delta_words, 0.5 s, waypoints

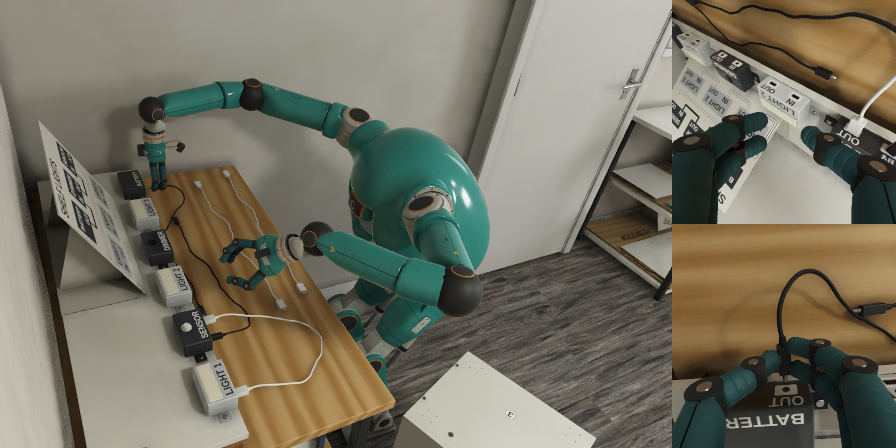R -411 915 1405, 0 100 -1, 44 -1 -90, 5, tips 0 -11 144, 12 11 146, -12 11 146. L -130 830 964, -77 61 20, 28 60 -75, 29, tips 0 24 145, 12 -22 147, -12 -23 147. Base. Camera 985, 7 57 82, 99 -13 0

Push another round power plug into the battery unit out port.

R left 13 near 6 tipaway 0 close 5t500540469i500464477m500465478 L right 0t500499500i500500500m500500500 B500500500
